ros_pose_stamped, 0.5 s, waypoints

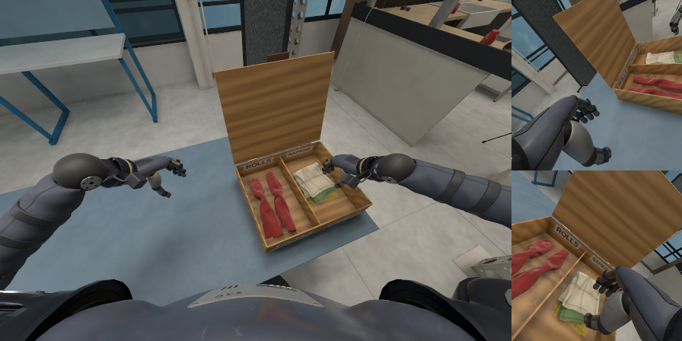R 462 -277 198, 4 1 -100, 92 40 4, 46, tips 15 16 124, 21 78 125, 4 77 125, -13 78 121, -28 80 110. L 399 251 264, -3 -17 -98, -95 31 -3, 61, tips 15 -9 124, 21 -84 125, 4 -85 125, -13 -85 122, -27 -87 109. Base. Head 0 54. Camera 123 0 716, 58 0 -81, 0 -100 0
right_pose: {position: {x: 0.4625, y: -0.2766, z: 0.1977}, orientation: {x: 0.548, y: 0.836, z: 0.018, w: 0.013}}
right_gripper: {position: 0.0462}
right_thumb: {thumb_x: 0.0146, thumb_y: 0.0163, thumb_z: 0.1244}
right_index: {index_x: 0.0212, index_y: 0.0776, index_z: 0.1253}
right_middle: {middle_x: 0.0040, middle_y: 0.0775, middle_z: 0.1254}
right_ring: {ring_x: -0.0129, ring_y: 0.0780, ring_z: 0.1214}
right_little: {little_x: -0.0278, little_y: 0.0802, little_z: 0.1095}
left_pose: {position: {x: 0.3995, y: 0.2513, z: 0.2636}, orientation: {x: 0.584, y: -0.807, z: 0.061, w: 0.062}}
left_gripper: {position: 0.0608}
left_thumb: {thumb_x: 0.0147, thumb_y: -0.0089, thumb_z: 0.1242}
left_index: {index_x: 0.0213, index_y: -0.0844, index_z: 0.1252}
left_middle: {middle_x: 0.0039, middle_y: -0.0851, middle_z: 0.1252}
left_ring: {ring_x: -0.0126, ring_y: -0.0851, ring_z: 0.1219}
left_little: {little_x: -0.0271, little_y: -0.0871, little_z: 0.1091}
base: {forward: 0.0000, left: 0.0000, turn_left: 0.000}
head: {pan: 0.000, tilt: 0.948}

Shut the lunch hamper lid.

right_pose: {position: {x: 0.4080, y: -0.3117, z: 0.2014}, orientation: {x: 0.548, y: 0.835, z: 0.033, w: 0.020}}
right_gripper: {position: 0.0548}
right_thumb: {thumb_x: 0.0151, thumb_y: 0.0116, thumb_z: 0.1244}
right_index: {index_x: 0.0212, index_y: 0.0806, index_z: 0.1253}
right_middle: {middle_x: 0.0040, middle_y: 0.0821, middle_z: 0.1254}
right_ring: {ring_x: -0.0129, ring_y: 0.0810, ring_z: 0.1214}
right_little: {little_x: -0.0278, little_y: 0.0832, little_z: 0.1095}
left_pose: {position: {x: 0.4482, y: 0.2290, z: 0.3212}, orientation: {x: 0.647, y: -0.742, z: 0.127, w: 0.123}}
left_gripper: {position: 0.0586}
left_thumb: {thumb_x: 0.0146, thumb_y: -0.0101, thumb_z: 0.1242}
left_index: {index_x: 0.0214, index_y: -0.0842, index_z: 0.1252}
left_middle: {middle_x: 0.0039, middle_y: -0.0841, middle_z: 0.1250}
left_ring: {ring_x: -0.0126, ring_y: -0.0841, ring_z: 0.1219}
left_little: {little_x: -0.0271, little_y: -0.0865, little_z: 0.1091}
head: {pan: -0.002, tilt: 0.948}
